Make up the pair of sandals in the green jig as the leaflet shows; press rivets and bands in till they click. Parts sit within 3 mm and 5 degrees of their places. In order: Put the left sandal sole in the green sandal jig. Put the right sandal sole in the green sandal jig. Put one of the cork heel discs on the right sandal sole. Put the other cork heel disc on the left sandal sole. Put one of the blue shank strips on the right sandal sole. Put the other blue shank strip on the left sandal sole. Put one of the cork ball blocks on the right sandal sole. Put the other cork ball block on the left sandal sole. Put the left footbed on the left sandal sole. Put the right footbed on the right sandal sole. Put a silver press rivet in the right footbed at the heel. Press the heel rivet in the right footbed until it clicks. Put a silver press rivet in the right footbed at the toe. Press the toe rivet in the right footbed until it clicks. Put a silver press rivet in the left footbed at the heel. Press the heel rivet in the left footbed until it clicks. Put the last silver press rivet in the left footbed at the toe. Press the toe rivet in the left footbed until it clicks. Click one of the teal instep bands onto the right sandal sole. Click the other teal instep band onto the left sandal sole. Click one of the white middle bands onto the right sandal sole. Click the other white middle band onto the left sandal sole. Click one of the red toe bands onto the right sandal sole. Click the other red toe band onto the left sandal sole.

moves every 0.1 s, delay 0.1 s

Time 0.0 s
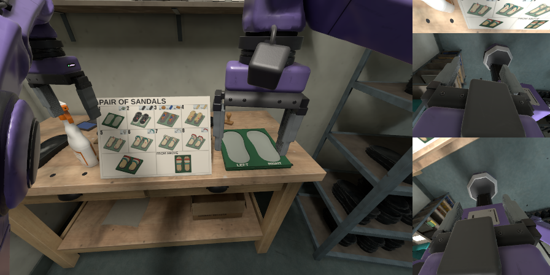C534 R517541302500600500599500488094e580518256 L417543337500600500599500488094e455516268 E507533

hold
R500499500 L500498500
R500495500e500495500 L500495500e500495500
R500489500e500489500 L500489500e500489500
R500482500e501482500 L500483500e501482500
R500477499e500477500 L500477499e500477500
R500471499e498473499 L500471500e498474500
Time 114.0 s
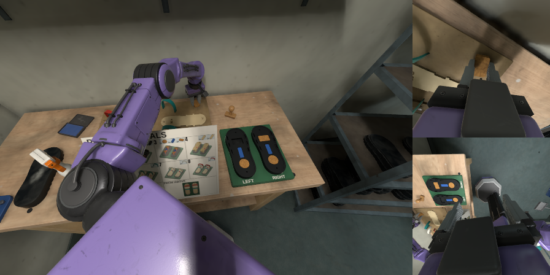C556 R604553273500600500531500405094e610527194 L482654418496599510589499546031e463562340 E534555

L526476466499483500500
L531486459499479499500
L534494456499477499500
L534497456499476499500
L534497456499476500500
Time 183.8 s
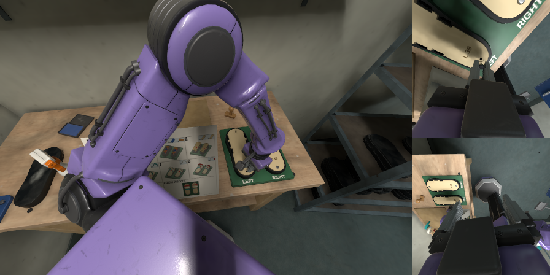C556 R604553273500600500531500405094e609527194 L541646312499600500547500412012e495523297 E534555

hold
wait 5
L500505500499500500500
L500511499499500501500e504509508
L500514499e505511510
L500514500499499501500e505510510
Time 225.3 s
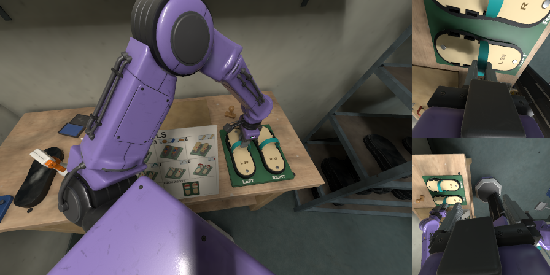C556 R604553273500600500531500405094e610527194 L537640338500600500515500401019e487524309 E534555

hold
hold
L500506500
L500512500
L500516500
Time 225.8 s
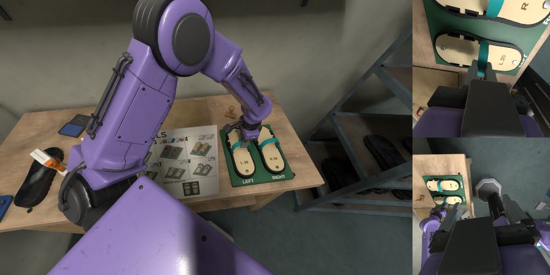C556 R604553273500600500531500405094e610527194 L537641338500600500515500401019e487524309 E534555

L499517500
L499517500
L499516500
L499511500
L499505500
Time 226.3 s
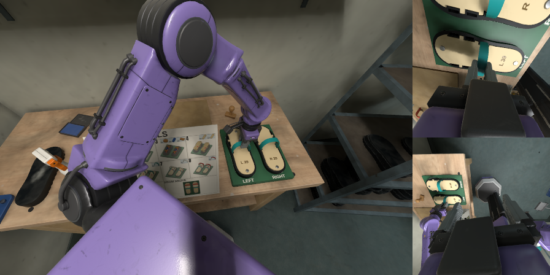C555 R604553273500600500531501405094e610528195 L538642339501600501515500401019e488525311 E534555

L499500500
L499497500
L499496500
hold
L500497499
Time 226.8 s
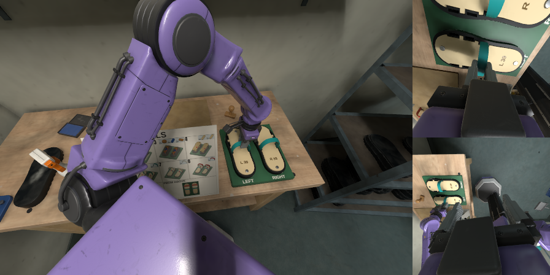C556 R604553273499600500531500405094e609527194 L537641338500600499515499401019e487524309 E534555

hold
hold
hold
hold
L499501500
L499503500500500500510
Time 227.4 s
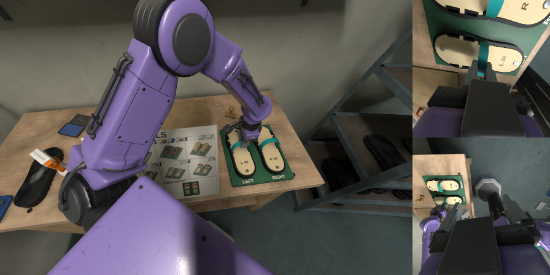C556 R604553273500600500531500405094e609527194 L537641338500600500515500401019e487524309 E534555

L499504500500500500508
hold
hold
L500499500
L500490500
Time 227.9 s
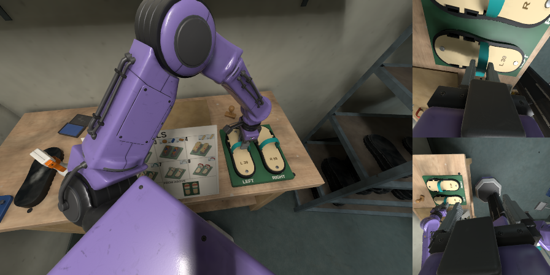C556 R604553273500600500531500405094e610527194 L537642338500600500515500401027e487525310 E534555

L500478500
L500461500
L500447499
L498437500
L495434502
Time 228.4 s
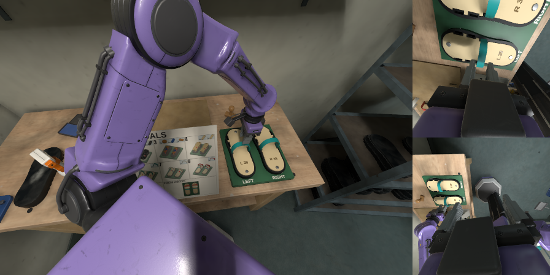C556 R604553273499600500531500405094e610527194 L537626338500600500515500401027e481517305 E534555

L485438509500502500500
L472448517500503500507
L458468527500504501500
L448487533500505501500
L443503536500506501500
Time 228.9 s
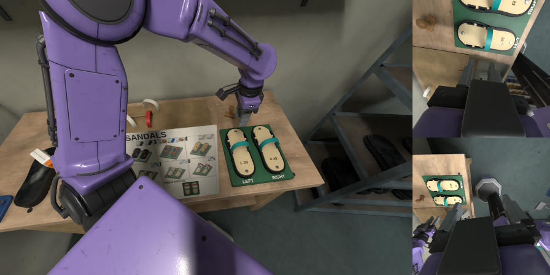C556 R604553273499600500531500405094e610527194 L525607345500600500511500401034e465510303 E534555

L441511536499506500500
L441514536500506500500
L441515536500506500500
L442515535500506501500
L442515535500506501500
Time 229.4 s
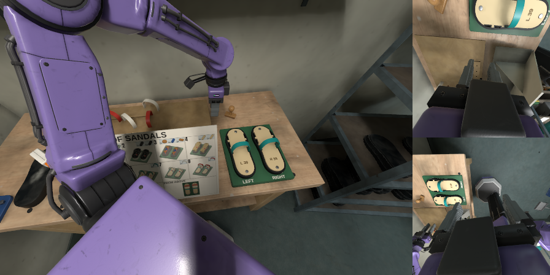C556 R604553273499600500531500405094e610527194 L501612360501600499502499400034e450512310 E534555

L442515536500505501500
L442515536501505500500
L442515536501505500500
L442514536501506500500e466520514
L441514536500506501500
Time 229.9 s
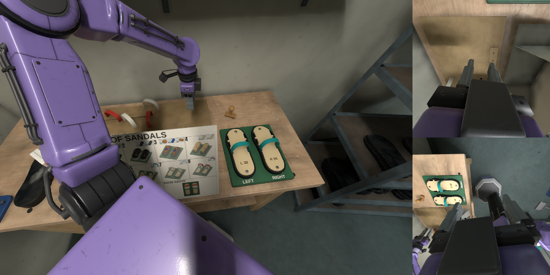C556 R604553273499600500531500405094e610527194 L476618374501600500494500400034e436519316 E534555

L441514536500506501500
L441515536500506501500
L442515536501506500500
L442514537501506500500
L442514536501505500500
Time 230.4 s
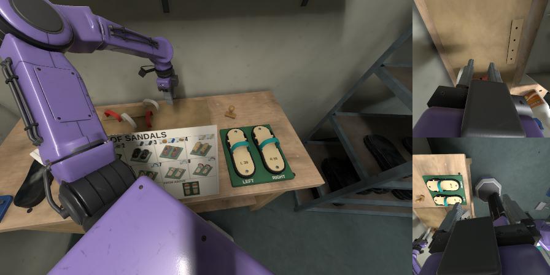C556 R604553273499600500531500405094e610527194 L452624389501600499485499401034e424529321 E534555

L442514536501505501500
L442514536501506501500
L443514536501506501500
L446514535500506500500
L453515530500504500500
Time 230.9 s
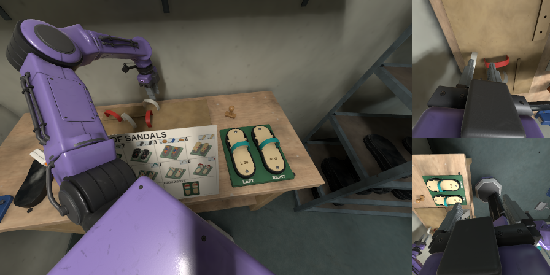C556 R604553273500600500531500405094e610527194 L428630404500600499477499403034e418543327 E534555

L463516524501503500500
L477517515
L489516508
L498511503501501500500
L501506501
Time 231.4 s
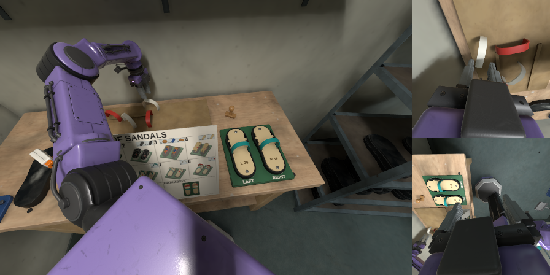C556 R604553273500600500531500405094e610527194 L418637410500600500474500403034e419552331 E534555

hold
hold
hold
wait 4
L500507500
L500515500
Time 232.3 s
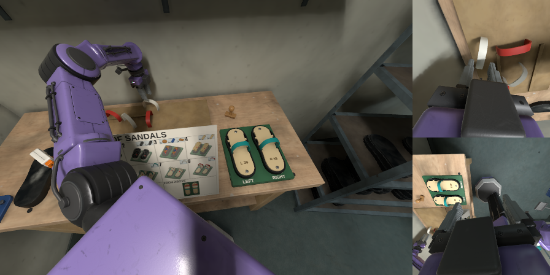C556 R604553273500600500531500405094e610527194 L418637410500600500474500404034e419553331 E534555

L500522500
L500523500
L500520501500500501500
L500516500
hold
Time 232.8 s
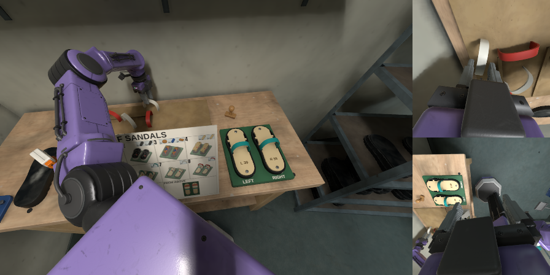C556 R604553273500600500531500405094e610527194 L418646410500600500474500403034e421557333 E534555

hold
L500501500
L499501500500500500466
hold
L500500500
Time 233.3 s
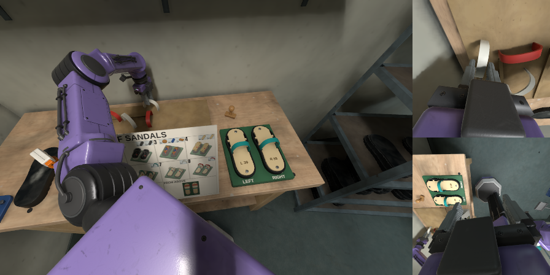C556 R604553273500600500531500405094e610527194 L418647410500600500474500404019e421557334 E534555

hold
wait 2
L500490500
L503480498
L516471494500499500500e493479490
L531470487500497500500e496472489
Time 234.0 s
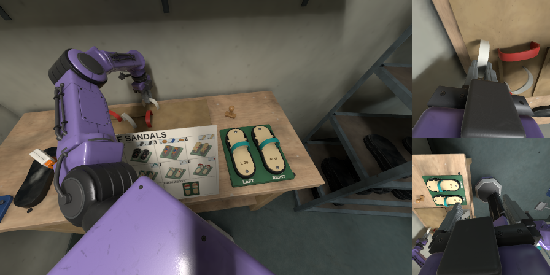C556 R604553273500600500531500405094e610527194 L419642409500600500474500403019e420554332 E534555

L547477481500496500500
L556486477500495500500
L562494475499495500500
L563497475499495499500
L564498475499495499500
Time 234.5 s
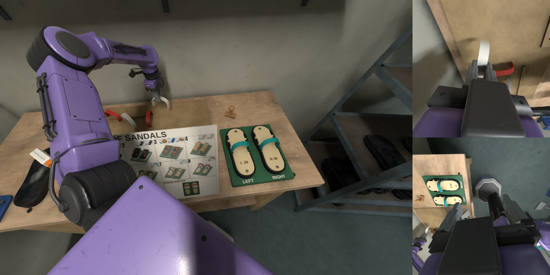C556 R604553273500600500531500405094e609527194 L441636401499600500480500402019e424542329 E534555

L564498474500495499500
L564498474500495500500
L563497474500495500500
L564497474499495500500
L564498474499495499500e533488499
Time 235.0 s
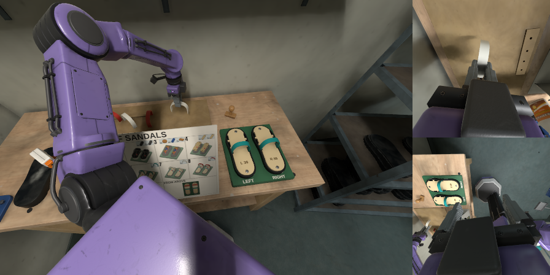C556 R604553273500600500531500405094e609527194 L468635391499600500488500401019e437533329 E534555

L564498474500495499500e534490499
L563498475500495499500
L563497475500495500500
L563497474500495500500
L564497474500495500500
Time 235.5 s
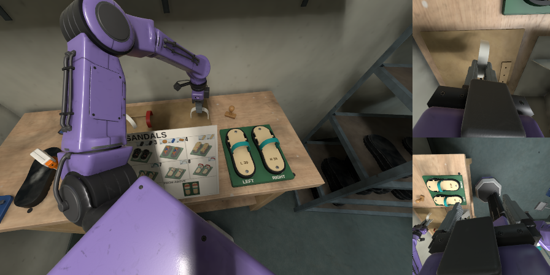C556 R604553273500600500531500405094e610527194 L494635381499600500495500400019e453530328 E534555

L564498474500495499500
L564498475500495499500
L563498475500495499500
L563497475500495499500
L563498474500495500500
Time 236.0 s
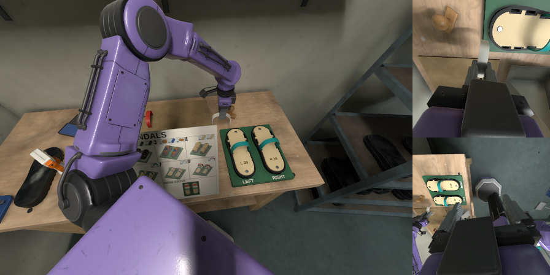C556 R604553273500600500531500405094e610527194 L521634371500600500503500400019e471530324 E534555

L564497474500495500500
L564498475500495500500
L564497475500495499500
L563498475500496499500
L562498475500495499500
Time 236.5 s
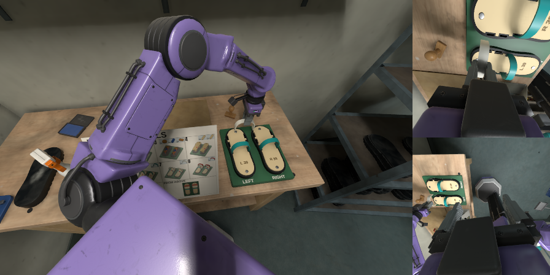C556 R604553273500600500531500405094e610527194 L548633361499600500510500400019e489536319 E534555

L559499476500496499500
L552502479500496499500
L541506483500497500500
L526511489
L513514495
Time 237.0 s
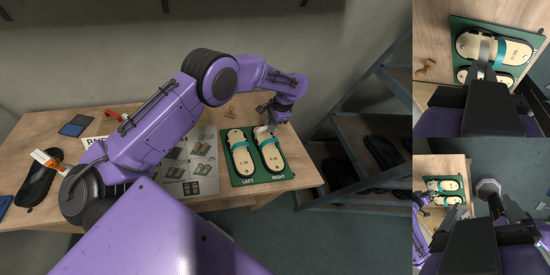C556 R604554273500600500531500405094e609527194 L568634352499600500515500401019e501546314 E534555

L504511499
L500506501500500499500
hold
hold
hold
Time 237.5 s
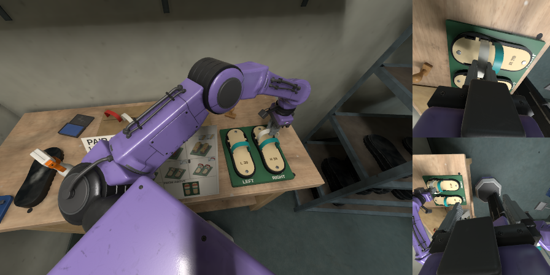C556 R604553273500600500531500405094e610527194 L569637352500600500515500401019e503549314 E534555

hold
L500500500
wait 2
L499504499
L499509499
L499511499
L500511500
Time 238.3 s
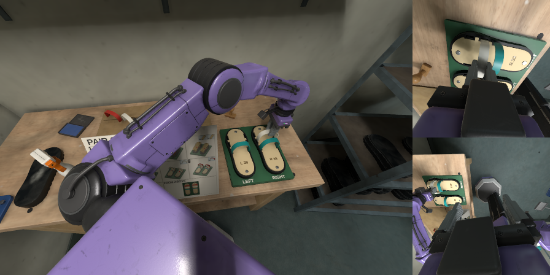C556 R604553273500600500531500405094e610527194 L569639352500600500515500401019e503549314 E534555

L500509500
L500508500
L499507500
L499507500
hold
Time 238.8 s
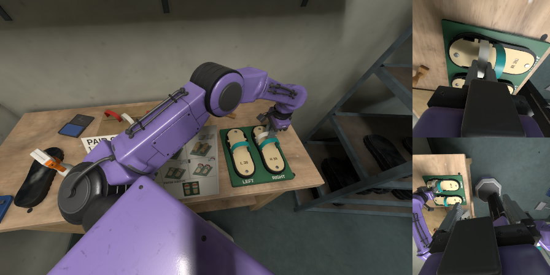C556 R604553273500600500531500405094e610527194 L569643352500600500515500401019e503551314 E534555

hold
hold
L500500500
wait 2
L500507500
L500514500
L500519500
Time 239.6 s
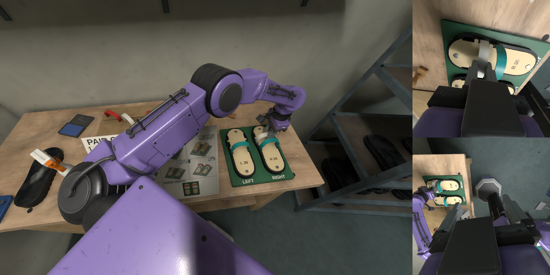C556 R604553273500600500531500405094e610527194 L569644352500600500515500401019e504553314 E534555

L500520500
L500521500
L499520500
L499513500
R504502506499500500500 L499506500
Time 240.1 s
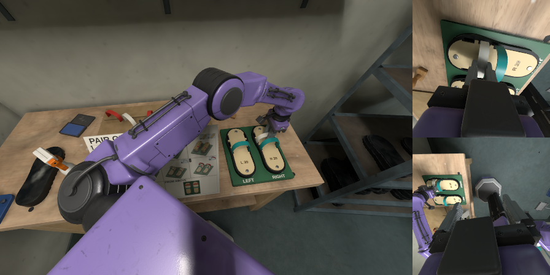C555 R604553273500600501531501405094e611528196 L570645354501600501515501401019e505554316 E534555

L499501500499500501500
L499497500
L499496500
hold
R499499499 L499496499
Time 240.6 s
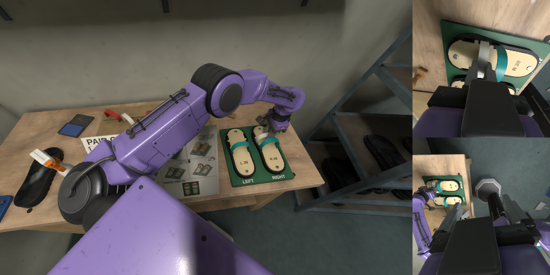C556 R604553273500600500531500405094e609527194 L569644352500600500515500401019e503552314 E534555

hold
hold
hold
hold
L499501500
L499503500500499500510
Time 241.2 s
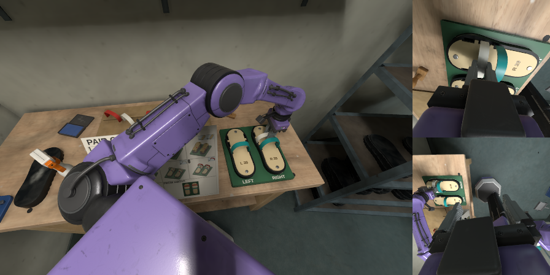C556 R604553273500600500531500405094e609527194 L569644352500600500515500401019e503551314 E534555

L499503499500499500508
L499501499
L499491500
L496481501500499500500
L483475506500493500500
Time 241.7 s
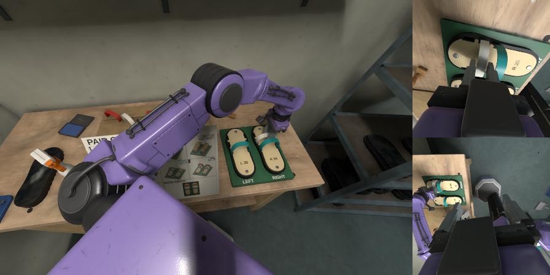C556 R604553273500600500531500405094e609527194 L568642352500600500516500401027e503550314 E534555

L466476511499487500507
L450483517499481500500
L441491519499478500500
L438497520500476501500
L438498520500475501500
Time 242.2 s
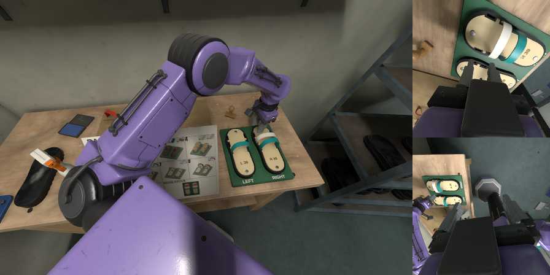C556 R604553273500600500531500405094e610527194 L552636357501600500537500407034e495539315 E534555

L438498520500475501500e469477506
L438498520500476500500
L437499520500476500500
L437499520500476500500
L438499519500476501500
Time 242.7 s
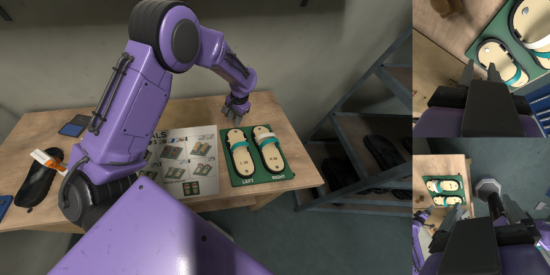C556 R604553273500600500531500405094e610527194 L524635366501600501570500428034e480527318 E534555

L438498518499476501500
L438498517500476501500
L437498517500475500500
L437499515500475500500
L437499514500476500500
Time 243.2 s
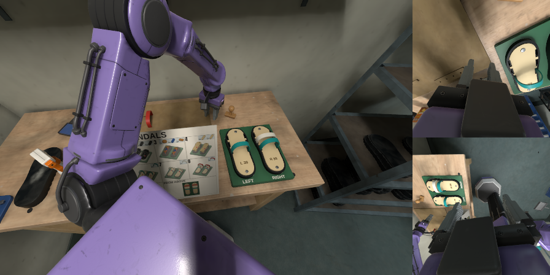C556 R604553273500600500531500405094e609527194 L498635373501600500590500457034e468523319 E534555

L437499513500476501500
L436499512500476501500
L436498510500476501500
L436498509500476500500
L436498508500476500500
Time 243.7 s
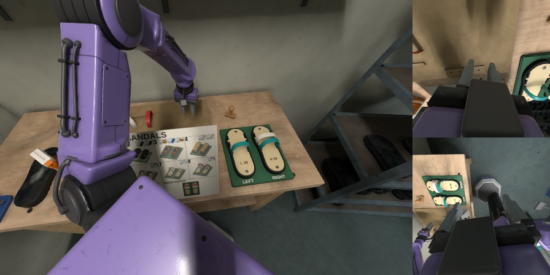C556 R604553273500600500531500405094e609527194 L471634378500600500600500490034e457520319 E534555

L435499507500475500500
L436499506500475501500
L435499504500476501500
L436499503500476501500
L435498502500476500500
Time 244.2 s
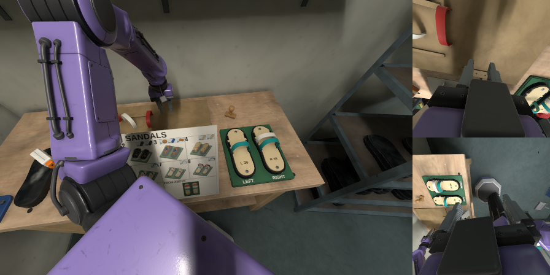C556 R604553273500600500531500405094e610527194 L444633380500600500597500526034e447520319 E534555

L435499502500476500500
L434499503500476500500
L434499503500476501500
L435499503500476501500
L436498502500476501500
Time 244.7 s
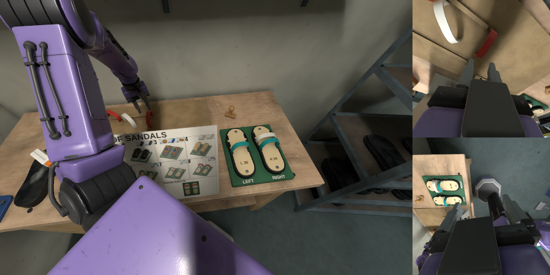C556 R604553273500600500531500405094e610527194 L420633381500600500584500554034e439522320 E534555

L439499502500477500500
L446503501500479500500
L456507501500483500500
L471512501500489501500
L485514501
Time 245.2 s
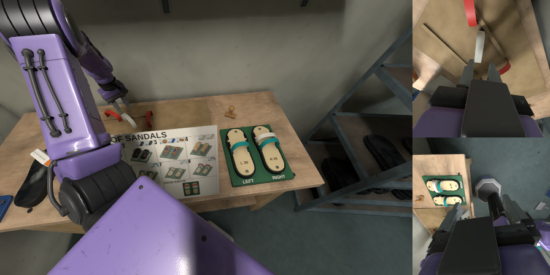C556 R604553273500600500531500405094e610527194 L396635381501600500563500578034e429529323 E534555

L495511500
hold
hold
hold
hold
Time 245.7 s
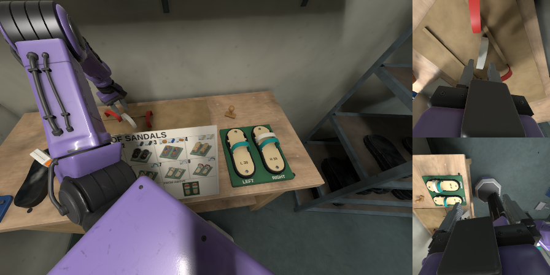C556 R604553273500600500531500405094e610527194 L395637381500600500562500579034e428531324 E534555

hold
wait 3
L501508501
L501515501500500499500
L501522501
L500523501
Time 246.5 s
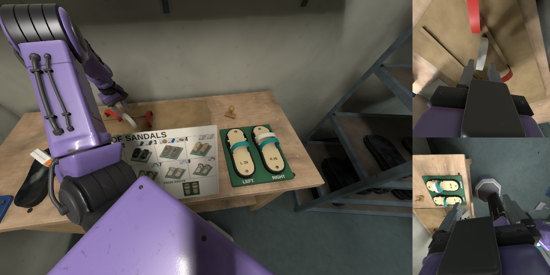C556 R604553273500600500531500405094e609527194 L395641382500600500562500579034e427533325 E534555

L500520500
L500516500
L500509499
hold
hold
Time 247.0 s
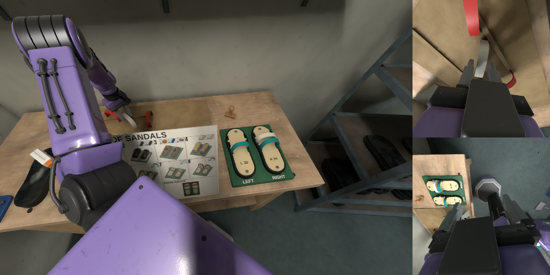C556 R604553273500600500531500405094e610527194 L395647381500600500562500579034e426536327 E534555

L500500500500500500466
hold
hold
hold
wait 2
L500490500
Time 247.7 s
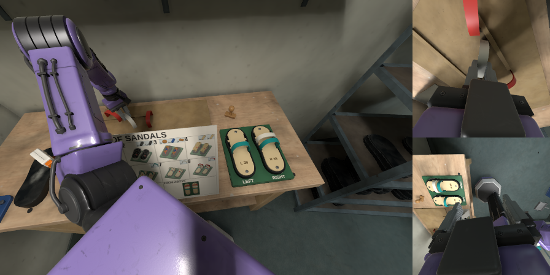C556 R604553273500600500531500405094e610527194 L395647381500600500562500579019e426536327 E534555

L503478500
L512462499500498500500
L524454497500496500500
L542459496500493500500
L556472495500491500500
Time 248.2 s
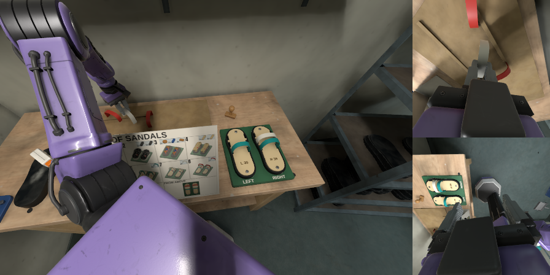C556 R604553273500600500531500405094e610527194 L401634381500600501559499581019e432527323 E534555

L567486495499490500500
L570494495499489500500
L571497494499489500500
L571497493500489499500
L571497492500489499500
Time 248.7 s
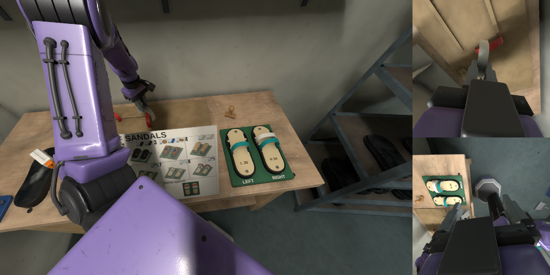C556 R604553273500600500531500405094e610527194 L430630379500600500546500589019e451520319 E534555

L571497491500489499500
L571498490500488499500
L571498488500488500500
L571498486500488500500
L570497484500489500500
